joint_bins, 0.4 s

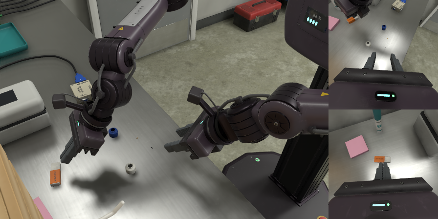R joints 77 24 -83 61 -54 -37 125, 744 -177 53, 61 -14 -78, -23 -97 0, 1. L joints 106 32 -123 107 -19 -1 100, 520 -47 100, 29 -64 -71, -91 -42 0, 42. Torso joints 715. Camera 797 323 653, -39 -59 -70, -83 55 0

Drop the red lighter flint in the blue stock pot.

130 172 122 177 149 164 82 0 128 128 128 128 128 128 128 98 128
